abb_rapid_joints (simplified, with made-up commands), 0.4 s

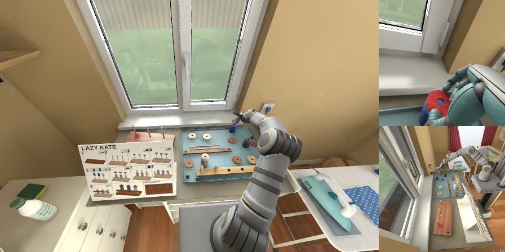R joints 39 48 21 74 2 19 14, 651 -201 133, 26 35 -90, 80 -60 0, 21, tips 14 16 91, 14 62 91, 5 37 57. Torso joints 588. Base. Camera 22 153 717, 72 -5 -69, -6 -100 0
MoveAbsJ [38.9,47.7,21.4,73.7,1.6,18.9,14.0], v10, fine, tool0;
g_MoveTo 21.2;
Set_thumb [13.9,15.5,90.7];
Set_index [13.6,61.8,91.4];
Set_middle [5.1,36.9,56.8];
Set_torso [588.4];
Set_base [0.0,0.0,0.0];

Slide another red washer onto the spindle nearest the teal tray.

MoveAbsJ [33.4,39.1,25.1,86.0,0.1,16.1,16.0], v300, fine, tool0;
g_MoveTo 6.2;
Set_thumb [13.8,17.9,89.7];
Set_index [14.7,56.2,90.4];
Set_middle [5.1,36.9,56.2];
Set_base [0.0,-0.2,0.0];
